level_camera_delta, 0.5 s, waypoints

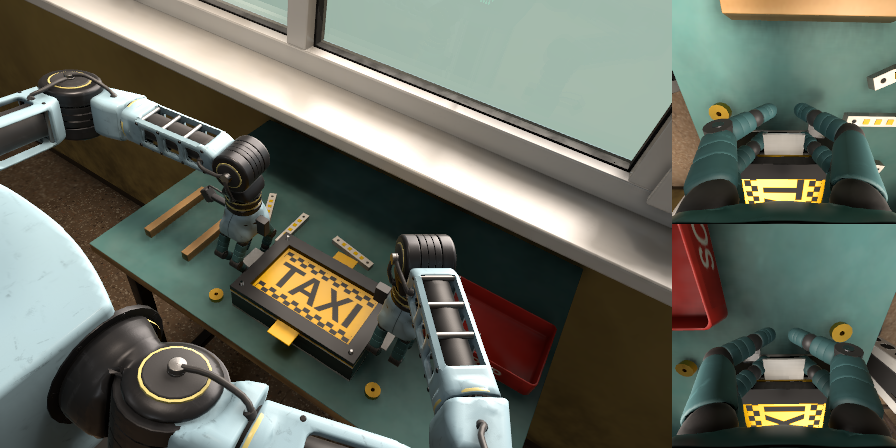R 164 689 400, 0 100 -1, -54 0 -84, 12, tips 19 -16 129, 19 12 127, -19 23 130, -19 -23 131. L -100 689 571, 0 100 0, 54 0 84, 17, tips 19 18 130, 19 -15 129, -19 -24 131, -19 24 131. Base. Camera 731, 7 72 69, 100 -10 0

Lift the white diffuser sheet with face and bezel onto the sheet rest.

R499470500500499500499t500500500i500500500m500488497r500511497 L500469500500500500508t500503501i500495502m500507500r500493499 B500500500
